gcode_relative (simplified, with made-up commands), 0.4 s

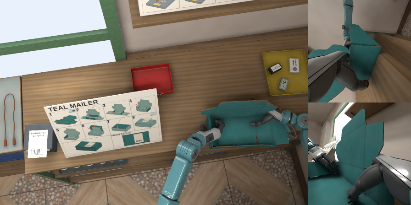R 635 -66 836, 3 84 -54, 77 33 55, 74, tips 18 3 122, 21 92 125, 4 92 125. L 619 111 829, 67 -14 -73, 4 99 -15, 45, tips 16 -21 124, 21 -81 126, 4 -80 125. Base. Camera 322 394 2196, 30 -4 -95, -16 -99 0

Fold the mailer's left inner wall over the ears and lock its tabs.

T1 G91 G1 X0.0 Y0.0 Z0.0 A0.0 B0.0 C0.0 S85.7
T2 G91 G1 X-0.3 Y-2.6 Z-3.0 A8.7 B-0.6 C-0.1 S26.7
T2 M100 (thumb) 0.1 -7.6 -1.2
T2 M100 (index) 0.1 6.1 -0.9
T2 M100 (middle) 0.0 4.2 0.2
